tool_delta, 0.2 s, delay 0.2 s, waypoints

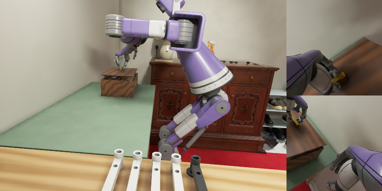R -89 115 1509, 0 100 -1, -92 0 -38, 26, tips 15 26 124, 24 67 125, 6 68 125, -10 40 66. L -135 158 1225, -5 100 0, 100 5 -5, 11, tips 15 -34 124, 23 -59 125, 6 -59 125, -10 -43 56. Base. Camera 1072, 1 27 96, 100 -4 0

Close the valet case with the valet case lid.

R499500500500500499501t500500501i500500500m500500500r500500500 L498499504503498501489t502478492i499510496m499511495r500500500 B500500500
